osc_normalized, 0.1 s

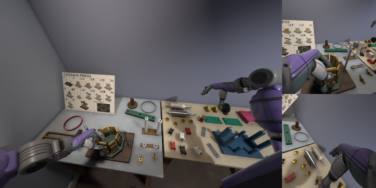R 387 -512 239, 0 0 -100, 100 0 0, 96, tips 15 -12 123, 21 106 124, 4 106 125, -13 107 122. L 373 97 128, -22 -53 -82, -93 37 1, 6, tips 15 -36 125, 24 -56 126, 6 -58 125, -10 -40 65. Base. Camera 139 -25 605, 73 -22 -65, -29 -96 0

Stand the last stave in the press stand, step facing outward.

[0.031, 0.036, -0.025, 0.000, 0.000, 0.000, -1.00, 0.000, 0.000, 0.000, 0.000, 0.000, 0.000, 0.000, 0.000, 0.000, 0.000, 0.000, 0.000, 0.000, 0.000, -0.019, 0.000, 0.000, 0.000, 0.94, 0.000, 0.000, 0.000, 0.000, 0.000, 0.000, 0.000, 0.000, 0.000, 0.000, 0.000, 0.000, 0.000, 0.000, 0.000]
